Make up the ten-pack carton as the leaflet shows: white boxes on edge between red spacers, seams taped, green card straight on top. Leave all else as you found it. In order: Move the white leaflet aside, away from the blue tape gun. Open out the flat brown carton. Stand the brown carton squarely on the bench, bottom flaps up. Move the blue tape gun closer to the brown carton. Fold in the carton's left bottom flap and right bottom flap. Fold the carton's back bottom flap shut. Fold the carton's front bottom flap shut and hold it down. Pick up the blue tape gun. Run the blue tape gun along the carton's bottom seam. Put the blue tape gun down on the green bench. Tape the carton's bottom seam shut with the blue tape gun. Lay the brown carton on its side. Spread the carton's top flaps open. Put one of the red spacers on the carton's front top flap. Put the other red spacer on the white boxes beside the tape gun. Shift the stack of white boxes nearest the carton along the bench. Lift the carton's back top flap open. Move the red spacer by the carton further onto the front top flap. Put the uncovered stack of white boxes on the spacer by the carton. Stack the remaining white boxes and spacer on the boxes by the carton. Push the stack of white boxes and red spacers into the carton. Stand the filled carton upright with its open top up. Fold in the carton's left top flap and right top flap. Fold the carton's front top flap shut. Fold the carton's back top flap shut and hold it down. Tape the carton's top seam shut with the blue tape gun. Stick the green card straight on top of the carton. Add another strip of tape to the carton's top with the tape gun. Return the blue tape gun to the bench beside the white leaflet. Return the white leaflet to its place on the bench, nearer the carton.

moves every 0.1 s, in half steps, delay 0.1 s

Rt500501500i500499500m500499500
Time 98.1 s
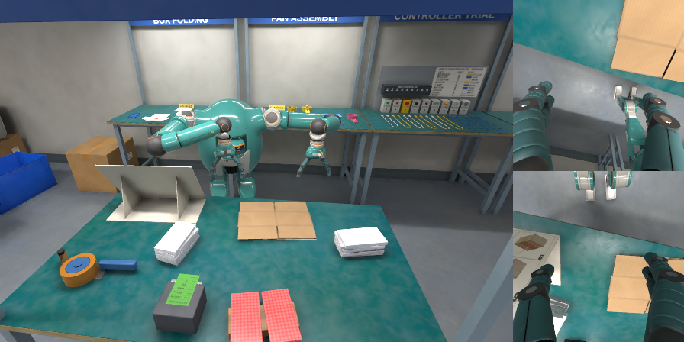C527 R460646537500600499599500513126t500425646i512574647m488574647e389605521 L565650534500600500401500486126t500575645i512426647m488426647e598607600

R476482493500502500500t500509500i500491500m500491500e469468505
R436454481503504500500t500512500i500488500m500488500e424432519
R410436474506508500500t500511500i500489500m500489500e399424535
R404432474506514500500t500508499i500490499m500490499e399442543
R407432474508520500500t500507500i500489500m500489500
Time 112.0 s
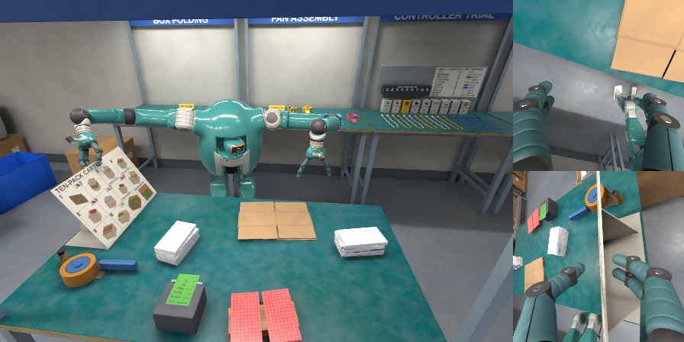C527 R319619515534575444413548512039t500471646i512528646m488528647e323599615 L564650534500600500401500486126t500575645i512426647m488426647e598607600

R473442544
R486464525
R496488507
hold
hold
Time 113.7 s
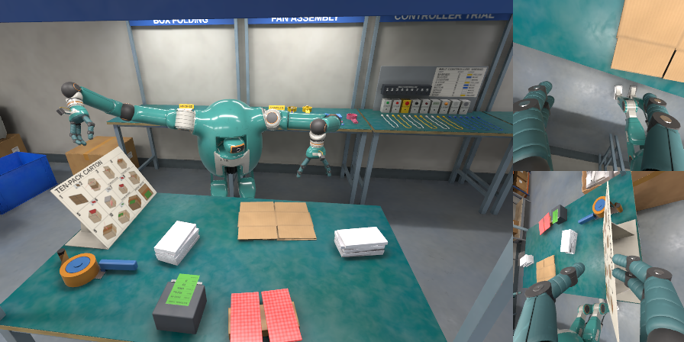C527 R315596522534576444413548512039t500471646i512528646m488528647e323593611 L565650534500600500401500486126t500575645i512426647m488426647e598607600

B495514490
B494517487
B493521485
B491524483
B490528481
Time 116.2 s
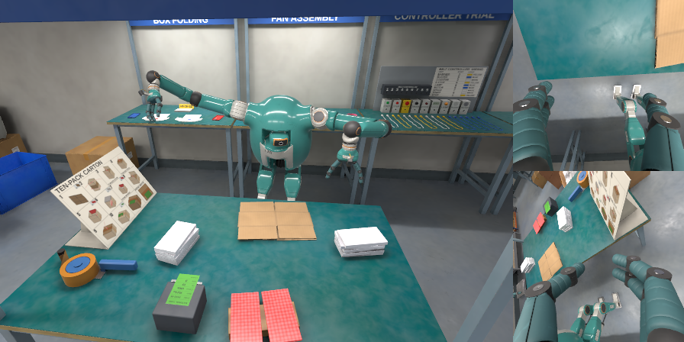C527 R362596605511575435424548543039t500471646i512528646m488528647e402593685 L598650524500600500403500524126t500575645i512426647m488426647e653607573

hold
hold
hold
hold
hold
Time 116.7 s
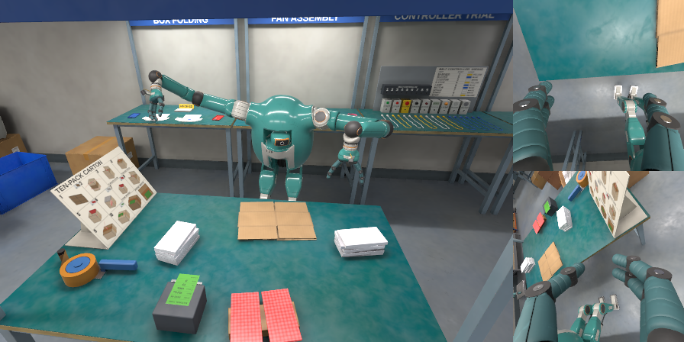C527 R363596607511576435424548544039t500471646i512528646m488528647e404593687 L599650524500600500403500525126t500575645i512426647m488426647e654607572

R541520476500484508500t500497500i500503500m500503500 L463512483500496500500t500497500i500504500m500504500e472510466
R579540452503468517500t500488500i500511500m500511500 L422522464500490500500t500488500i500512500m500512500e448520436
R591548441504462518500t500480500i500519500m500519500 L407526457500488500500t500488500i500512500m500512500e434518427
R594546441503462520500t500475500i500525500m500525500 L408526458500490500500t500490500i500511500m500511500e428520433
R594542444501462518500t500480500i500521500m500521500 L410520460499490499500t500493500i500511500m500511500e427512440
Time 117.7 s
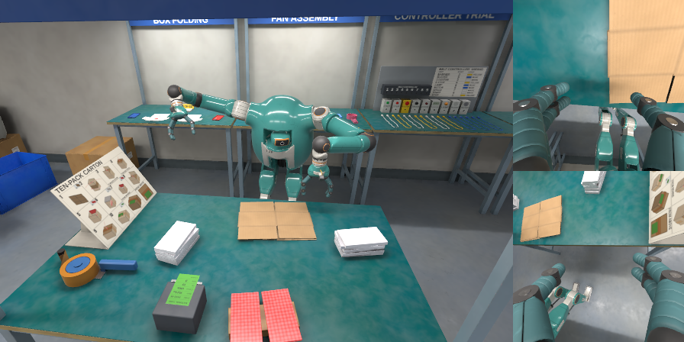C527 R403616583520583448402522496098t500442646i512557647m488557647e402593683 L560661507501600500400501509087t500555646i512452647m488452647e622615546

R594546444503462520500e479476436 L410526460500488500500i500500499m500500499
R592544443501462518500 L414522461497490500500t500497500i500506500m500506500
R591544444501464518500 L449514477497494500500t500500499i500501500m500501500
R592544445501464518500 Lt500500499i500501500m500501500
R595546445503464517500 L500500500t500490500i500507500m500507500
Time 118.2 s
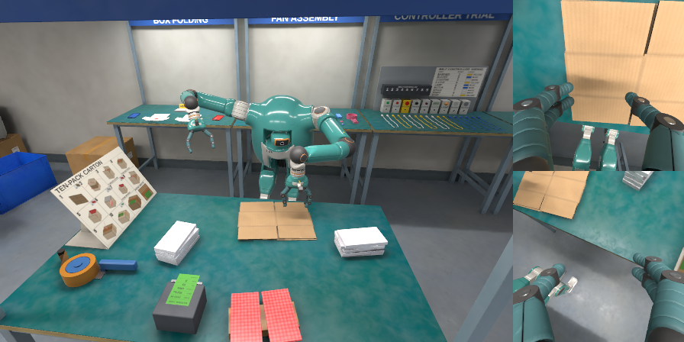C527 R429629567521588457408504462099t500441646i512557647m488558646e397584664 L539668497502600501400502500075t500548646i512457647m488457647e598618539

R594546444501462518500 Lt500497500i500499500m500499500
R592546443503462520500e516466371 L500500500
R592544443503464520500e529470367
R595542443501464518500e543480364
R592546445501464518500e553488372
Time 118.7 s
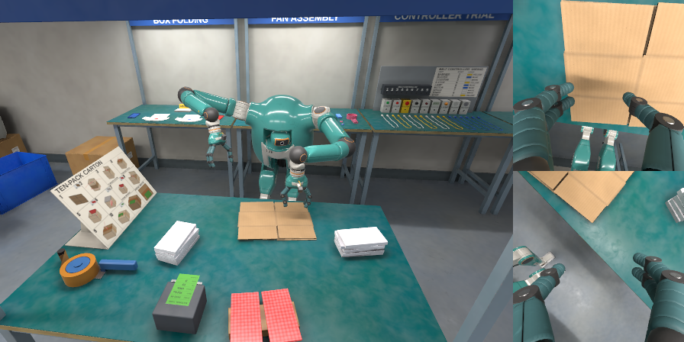C527 R455642552518593467428490432099t500441646i512557647m488558646e400575630 L539668497501600500400501500071t500545645i512456647m488456647e599618539

R594546444501462518500e566494373
R595546443501462518500e574504379
R594544444501462518500e587510386
R595544445503464520500e593514397
R595548445503464520500e600520407
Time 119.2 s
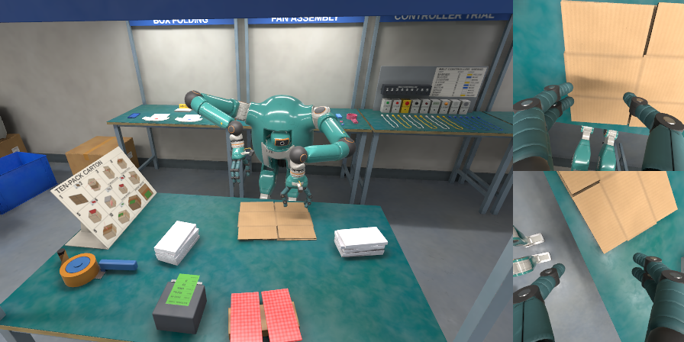C527 R481654536511596475459481411099t500441646i512557647m488558646e419575595 L539668497501600500400501500072t500545645i512456647m488456647e599618539

R594546444501462518500e607528417
R595546445501462518500e611534427
R589540448501466516500
R555528471501478510500
R518506490
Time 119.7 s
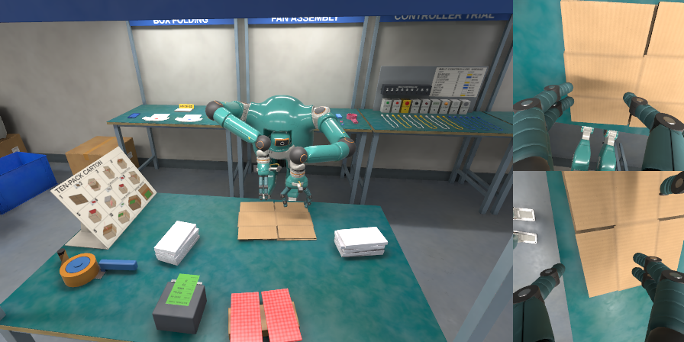C527 R507667522501598480496480402099t500441646i512557647m488558646e449584573 L539668497501600500400501500072t500545645i512456647m488456647e599619539

hold
hold
hold
hold
R500522497 L499520501
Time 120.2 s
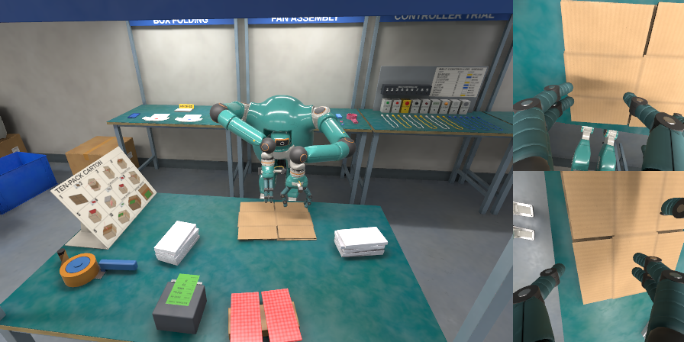C527 R509668520500598480499480402099t500441646i512557647m488558646e452585572 L539668497501600500400501500072t500545645i512456647m488456647e599618539

R500546497 L499540501
R500556497 L497548500
R499550496 L497546500
R499530499 L499546501499500501500
R500510500499498499500 L501542501
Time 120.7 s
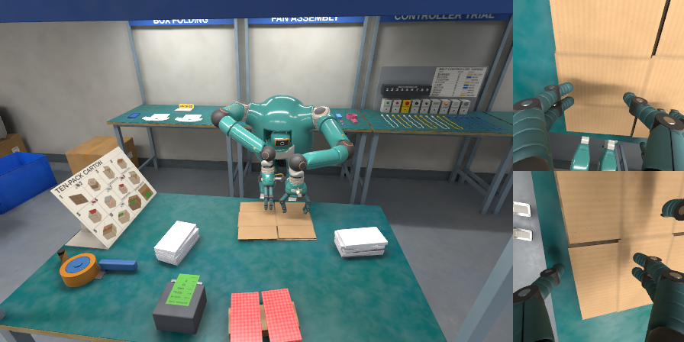C527 R509679519500598480499480402099t500441646i512557647m488558646e453592571 L538677497501600500400501500072t500545645i512456647m488456647e598623540

L500524500
hold
hold
hold
L500506500
L500510500
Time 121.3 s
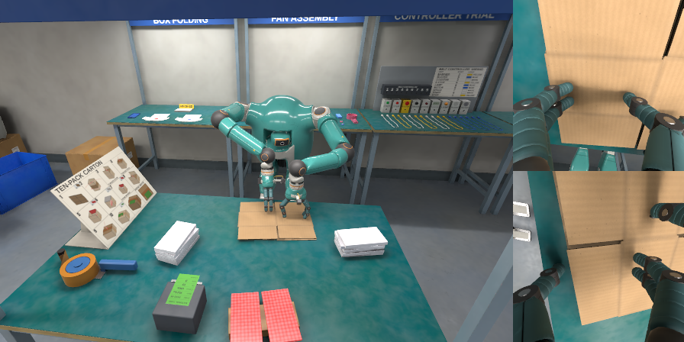C527 R509680519501598479500479402099t500441646i512557647m488558646e453592571 L538683497500600499400500500072t500545645i512456647m488456647e599626541

L500512500
R500500500 L501514501501500499500t500502501
L501516501
Lt500503501
hold
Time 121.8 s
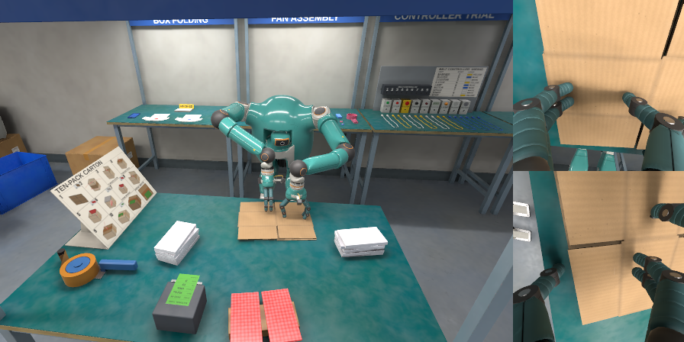C527 R509680520501598479500479402099t500441646i512557647m488558646e452592571 L538683497498600499400498500071t500544645i512456647m488456647e600626541

hold
R500502497 Lt500504501
R500508497e507496499 L500518500
R499512499e509500497
R499502499
Lt500505501
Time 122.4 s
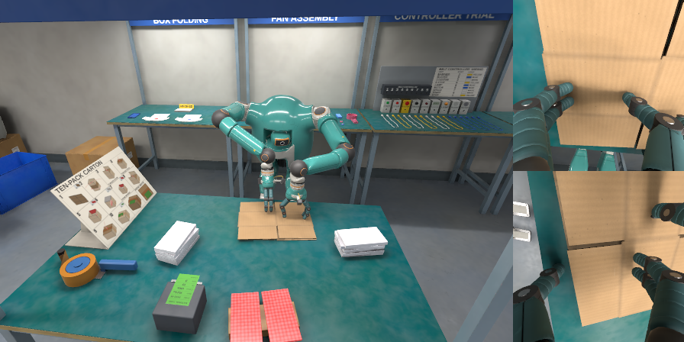C527 R509681520501598479500479402099t500441646i512557647m488558646e453592570 L538683497498600499400498500071t500544645i512456647m488456647e600626541

hold
hold
Rt500500499 Lt500506501
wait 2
R500500494
R500500489 Lt500506500
R499500487t500500501 Lt500507500
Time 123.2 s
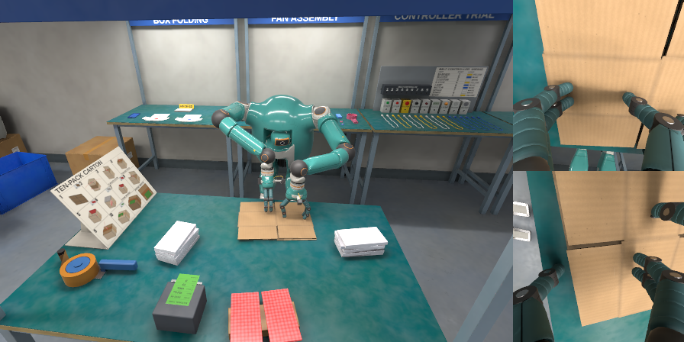C527 R509680519501598479500479402099t500441645i512557647m488558646e453592570 L538683497498600499400498500072t500544646i512456647m488456647e600626541

R499502487
R500502486
R500500486
R500500486t500501500
R499502487 L499518501
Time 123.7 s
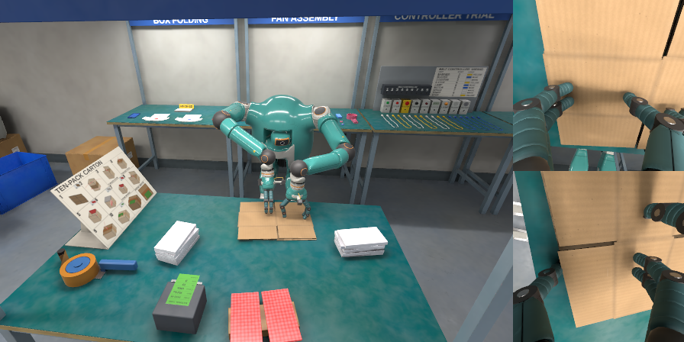C527 R509680516501598480500480402102t500439645i512557647m488558646e454593570 L538683497498600499400498500072t500545645i512456647m488456647e600626541

R500502497500500500500t500505500 Lt500507501
hold
R499500499t500507501
Rt500506501
Rt500506501
Rt500507501
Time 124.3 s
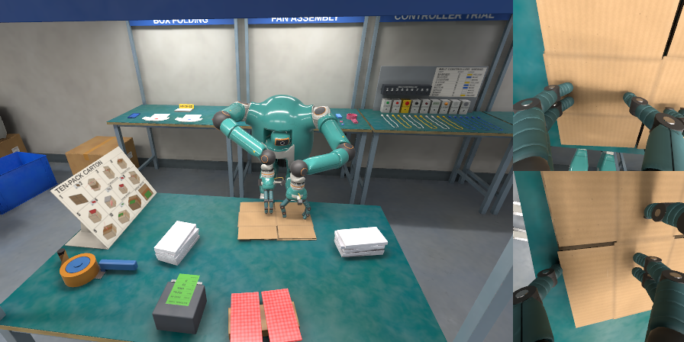C527 R509681516501598480500480402101t500439645i512557647m488558646e455594570 L538683497498600499400498500072t500545646i512456647m488456647e600626541

hold
R499494496492500500500t500507501
R497486497480500500500t500507501
R496480501473502501500
R496480501470502501500t500508501
R496482501469500500500 L499520501t500507500
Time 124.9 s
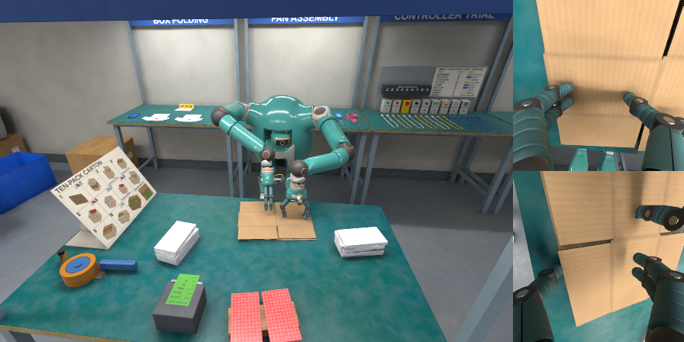C527 R509677517500594466500466406101t500440645i512557647m488558646e452589571 L538683497498600499400498500073t500545646i512456647m488456647e600626541

R497482503469500500500t500509501
R497482503469500500500
R497482503469500500500e491488506 Lt500501500i500502500m500502500
R497482503469500500500 Lt500495500i500505500m500505500
R497482503467500501500t500509501 Lt500491500i500507500m500507500
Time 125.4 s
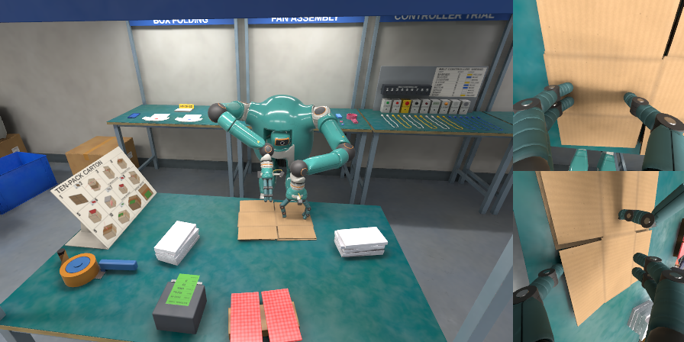C527 R509673519501581441500441419100t500440645i512557647m488558646e449585573 L538683497498600499400498500073t500546645i512456647m488456647e600626541

R497482497472500500500t500509502 Lt500494500i500505500m500505500
R497480486477500500500i500499500m500499500 L501520501t500496500i500502500m500502500
R497474472484500501500t500506501i500498500m500497500 Lt500498501i500499500
R499466462t500515501i500491501m500490501e506480503 Lt500499501m500499500
R500460460494500500500t500521500i500486501m500486501e507474504 Lt500500501i500498500
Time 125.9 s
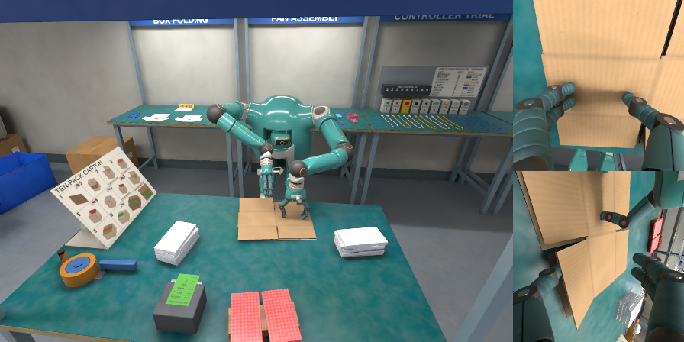C527 R509667517501568427500427432098t500441646i512556647m488556646e448586573 L538683497498600499400498500067t500543645i512460647m488459646e599626541

R499458459t500528499i500481500m500481500 Lm500498500
R500462455t500518499i500490500m500490500 Li500497500
R500468449t500516499i500492500m500492500 Lt500501500
R502482462t500491500i500508500m500508500
R502492482t500488499i500508499
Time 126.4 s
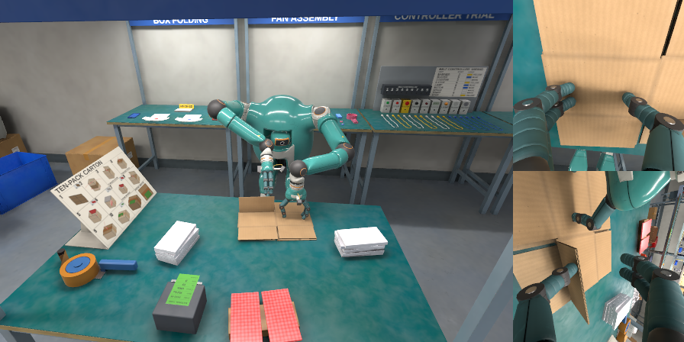C527 R509657506501567426500426433062t500460646i512540647m488539647e449581574 L538683497498600499400498500068t500544645i512458646m488459646e599626541

R500498494t500487499i500508499 Lt500501501
Rt500492499 L503522503
Lm500497500
Rt500499500
Rt500502500
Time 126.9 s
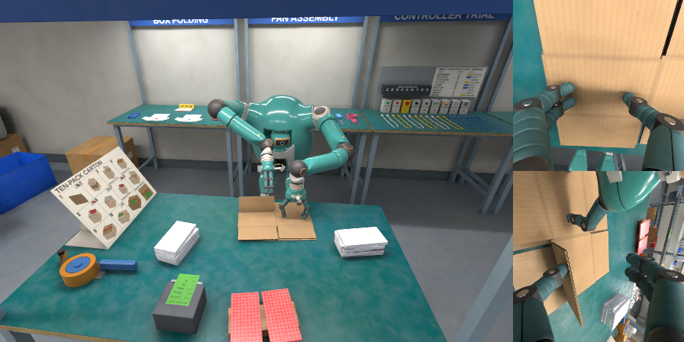C527 R509657505501567426500426433085t500445645i512547647m488547647e449580574 L538683497498600499400498500069t500544645i512458646m488458646e599626541

Rt500503501
R498498527t500504501e497488506
R497490568t500503501i500498500m500499500e483476514
R498488589t500503500i500490500m500490500e482474515
R495494592500498503500t500502500i500488500m500489500 L503520503
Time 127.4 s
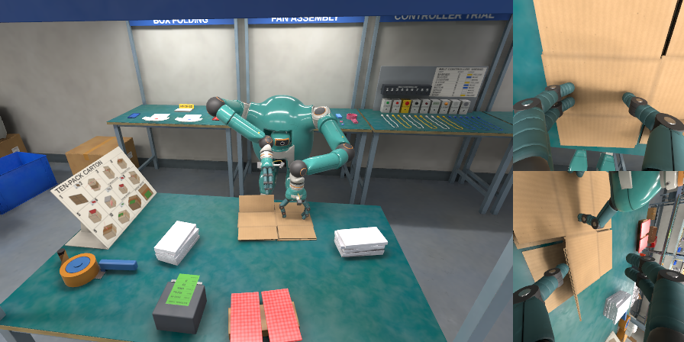C527 R508656515501567426500426433082t500448645i512547647m488547647e447578576 L538683497498600499400498500069t500544645i512458646m488457646e599626541

R490506564497484514500i500488500m500488500
R484520530494466525500i500488500m500488500
R480526508493458532500i500488500m500488500 L503522503
R479526504491456537500i500488500m500487500e490492507
R480526506491456537500t500508500i500498499m500497499e493488507
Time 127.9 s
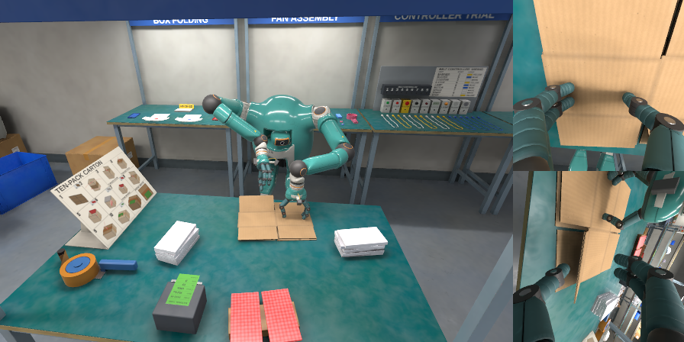C527 R505659527507563423532425442063t500449645i512529647m488529647e443576578 L538683497498600499400498500070t500544645i512458646m488457646e599626541

R482524504491456537500t500503500i500499500m500499500e490492507
R479524504491456534500t500510500i500496500m500497500e489494508
R477524503491456534500t500512500i500496500e479500510 L503520503
R479526504491454537500t500512500i500496500m500496500e462516512
R479526504491454537500t500512500e449534517
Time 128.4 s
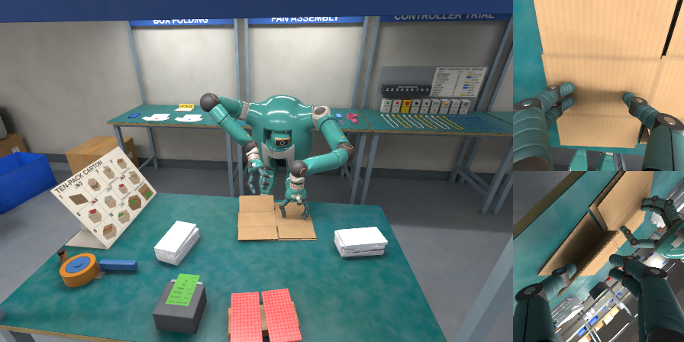C527 R500665529519560423575440472045t500461645i512523646m488523647e439574581 L538683497498600499400498500070t500544645i512458646m488456646e599626541

R479526504491456534500t500512500e449530519 L503522503
R480522503491456534500t500512500e456522521
R482526504491454537500t500507498i500493498m500493498e460526520
R480522503490454535500t500499500i500499500m500499500e465518521 L503520503
R479524504490456535500t500504499i500498499m500497499e472512517
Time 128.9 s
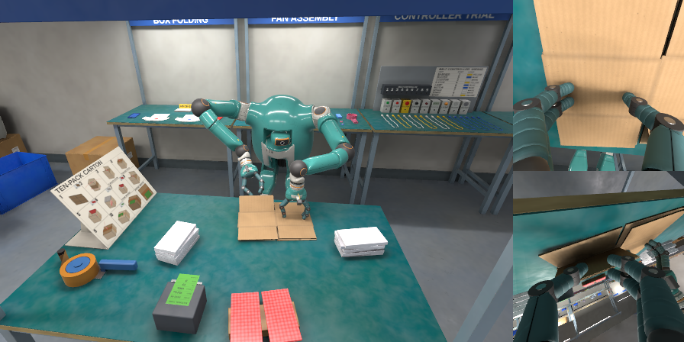C527 R494672531530562428594470514025t500476645i512519646m488519646e427582586 L538683497498600499400498500070t500544645i512457646m488456646e599626541

R479524504490456535500t500511497i500495498m500494498e480508514
R484522496493462530500t500503501i500502501m500503501e490502507
R493518484496470524500m500504501e509498494
R506512472496482516500
R514508460499492507500
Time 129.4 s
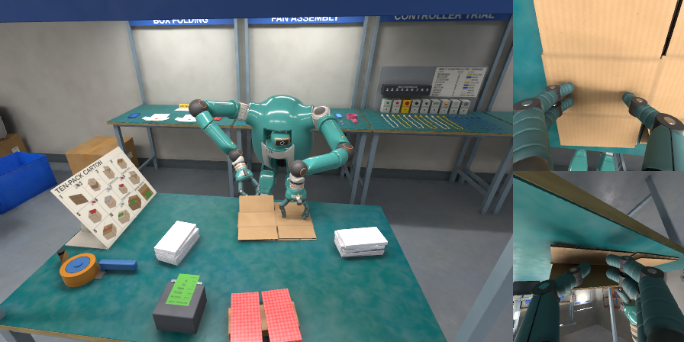C527 R491677529536566434588498547023t500479645i512520646m488520646e423583588 L538683497498600499400498500070t500544645i512457646m488456646e599626541

R520506455t500499500
R520504452
R516508459
R513514470
R509512483
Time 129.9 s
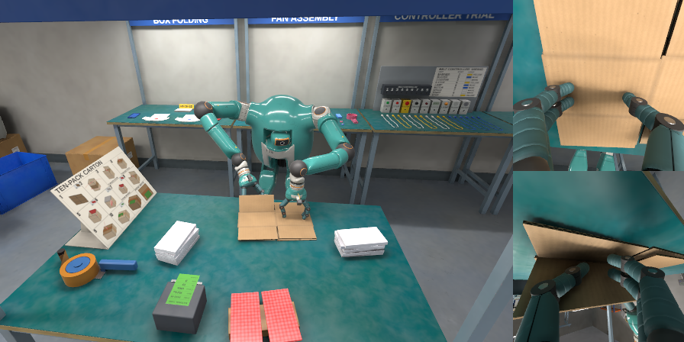C527 R496679519537567435587500549026t500478646i512521647m488521647e431584582 L538683497498600499400498500070t500544645i512457646m488456646e599626541

R503506492
hold
hold
hold
R500506497
R500512497
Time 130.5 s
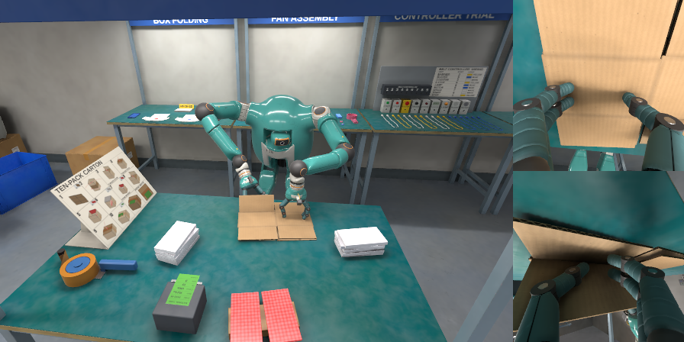C527 R496680517536566435587500549026t500478646i512521647m488521647e432586581 L538683497498600499400498500070t500544645i512457646m488456646e599626541

R499516499
R499518499 L503522503
Ri500502501
R497518500t500500499
hold
Ri500503502
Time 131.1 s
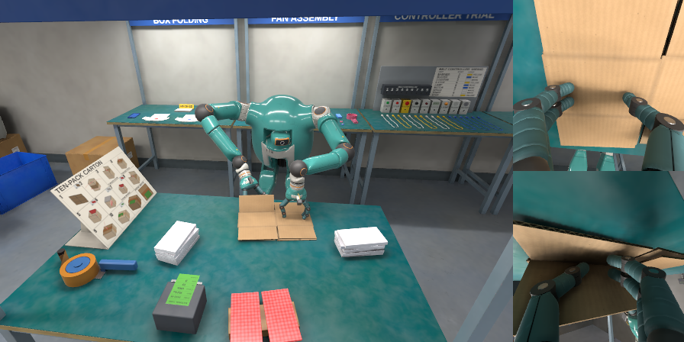C527 R497681517537566435587499549025t500478645i512520645m488521647e432587581 L538683497498600499400498500070t500544645i512457646m488456646e599626541

hold
R497520500t500499501i500504503 L520510509503500500500
Rt500502500i500501501m500498499 L542494517501500507500
Rt500505499i500498501m500495499 L555484522501500516500m500500501
R497518500501500501500t500506498i500497500 L556484523503498525500i500496501m500498501
Rt500504499m500497500 L541498519501498524500i500498500
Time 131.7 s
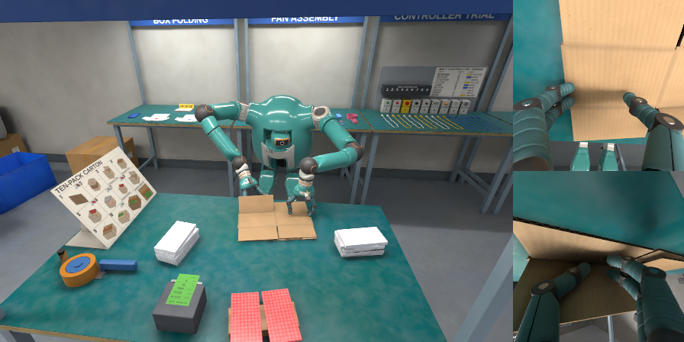C527 R497681517538566435587499549021t500481644i512519645m488518646e431588581 L546681501489599500401489499071t500545645i512457646m488456646e611626544

Rt500501500i500499501m500501500 L521518510501500513500
Rt500498501i500500501 L507522504501500504500t500501500
R496518499t500497501m500502500
Ri500501502m500502501 L501504499500500500500
Rt500498501
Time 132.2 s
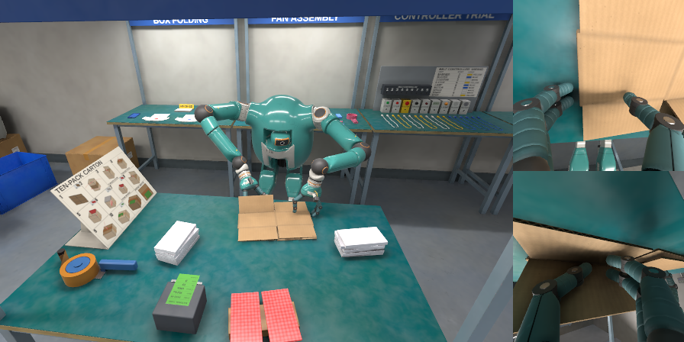C527 R497681517538566435587498549020t500481645i512519645m488518646e431588581 L551683504479598500402479498073t500545646i512456646m488455647e622628548

Rt500498501
R494520500m500501500
Ri500502502
Rt500499500 L499504496
hold
Lm500501500
Rt500499500
hold
L497506497
L497510497
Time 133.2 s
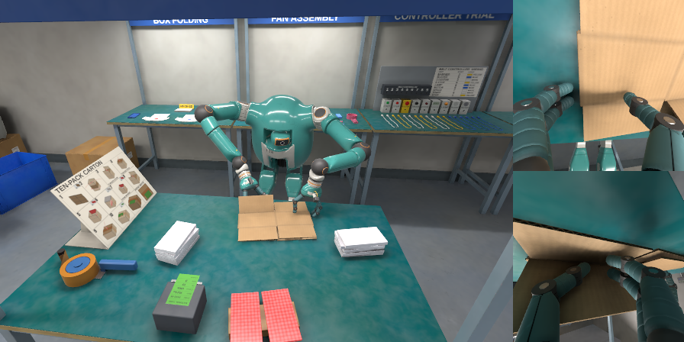C527 R497681517538565435587498549023t500479645i512519645m488520646e431588581 L551683503480598500402480498073t500546646i512456646m488456647e622628548

L500502497
Lm500501500
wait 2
L499502499
Lm500499500
hold
L494502497
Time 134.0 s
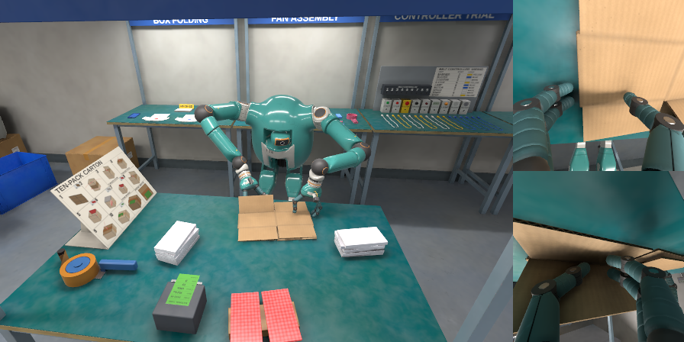C527 R497681517538565435587498549023t500479645i512519645m488520646e431588581 L551683503480598500402480499073t500546646i512456646m488456646e622628548

L490502499
L487502499
L487502499
L489500497
L489500497
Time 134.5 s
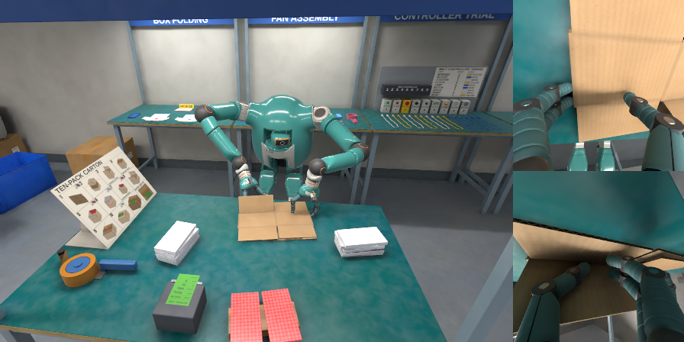C527 R497681517538565435587498549023t500479645i512519645m488520646e431588581 L548683503480598500402480498073t500546646i512456646m488455646e620629548

L486500497m500501500
L486500497
Li500504501
L490502499m500505501
Li500507501m500507501
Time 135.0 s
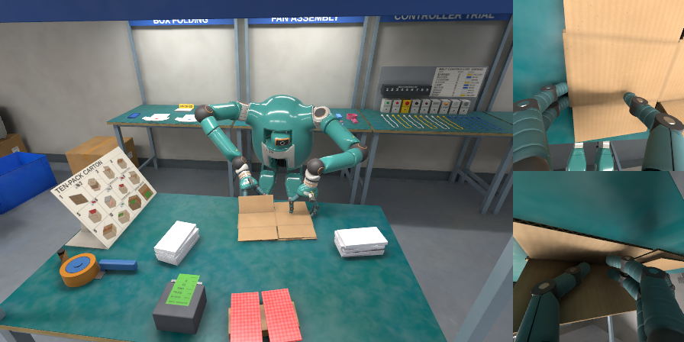C527 R497681517538565435587498549023t500479645i512519644m488520646e431588581 L547683503480598500402480498077t500546646i512451646m488451646e618629547

L499502499500500500500i500508500
Li500509500m500509500
Li500509500m500509500
hold
Li500509500m500508500
Lm500508500
L493500499500502503500m500509499
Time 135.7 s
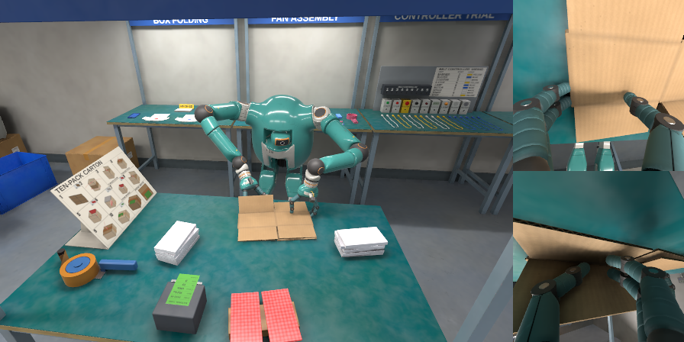C527 R497681517538565435587498549023t500479645i512519644m488520646e431589581 L547683503481598500402481498075t500546646i512454647m488454647e618629547

L493488499500502508500
L492474500500500514500i500509499
L492466500500500514500
L492464500501502513500
L489462500501502516500m500508500
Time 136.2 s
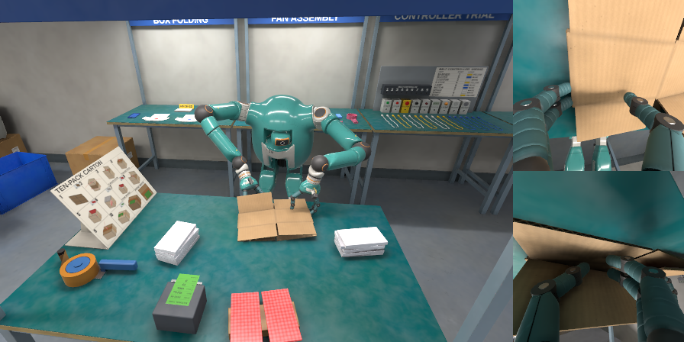C527 R497681517538566435587498549024t500479645i512519644m488520646e431589581 L547678503474596499404474498073t500546646i512456646m488456646e621627548

L486458500501500516500i500508500
L483452500500500517500
L480444500500500520500
L475442500500500523500
L472442500500502523500
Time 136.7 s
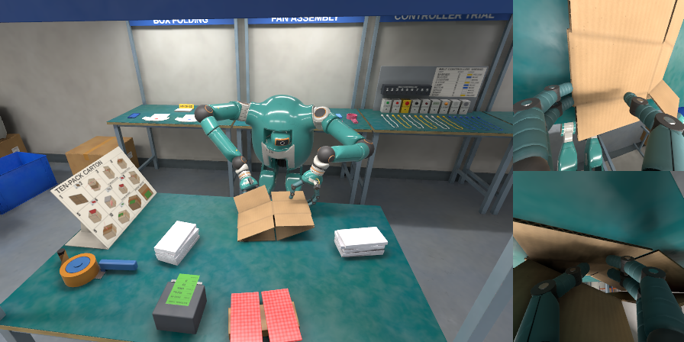C527 R497681517538566435587498549024t500479645i512519644m488520646e431588581 L545664503460592499408460498072t500546646i512457646m488457646e625624549

L463444500501502524500i500507500
L455448500501500527500i500506500m500506500
Rt500499500i500503502m500501500 L443454500501500521500m500505500
Ri500504503 L434460498i500504501m500503501
L429464497i500502500m500501500
